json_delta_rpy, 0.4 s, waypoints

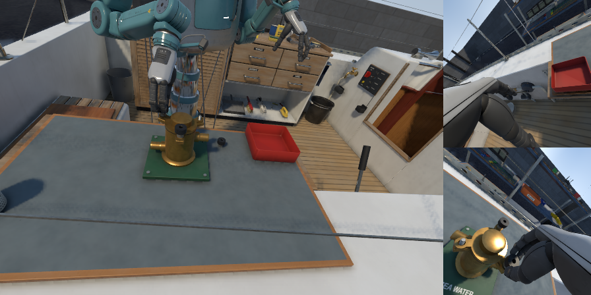R 314 -358 176, 0 0 -100, 56 -83 0, 23, tips 15 28 125, 24 66 126, 6 65 126. L 368 179 285, 0 0 -100, -100 0 0, 96, tips 15 12 123, 21 -106 124, 4 -106 125. Base. Camera 720 -654 464, -43 65 -63, 73 66 19

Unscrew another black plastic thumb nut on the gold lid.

{"right": {"position": {"x": 0.7, "y": -0.6, "z": -0.7}, "rotation": {"roll": -0.1, "pitch": 0.2, "yaw": 11.9}, "grip": 0.05, "thumb": {"thumb_x": 2.0, "thumb_y": 22.8, "thumb_z": -8.2}, "index": {"index_x": -0.9, "index_y": -10.9, "index_z": -3.4}, "middle": {"middle_x": -1.0, "middle_y": -9.9, "middle_z": -4.3}}, "left": {"position": {"x": 0.1, "y": 0.0, "z": -0.2}}, "base": {"forward": -0.1, "left": 0.0, "turn_left": 0.0}}
